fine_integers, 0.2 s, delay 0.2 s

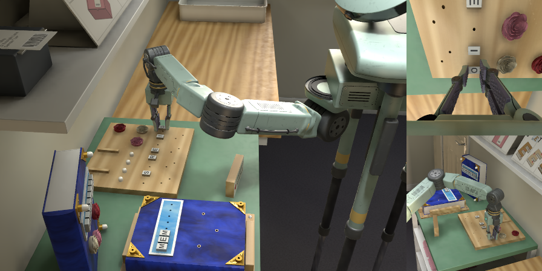R 732 -107 51, 0 0 -100, 100 -5 0, 23. Base. Camera 473 1080 867, 8 -81 -58, -100 -10 -1
73235,-10711,5146,22698,21683,30,2300,0,0,0

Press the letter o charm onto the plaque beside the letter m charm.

72443,-6758,13104,22696,21690,43,18,15,-2,-4
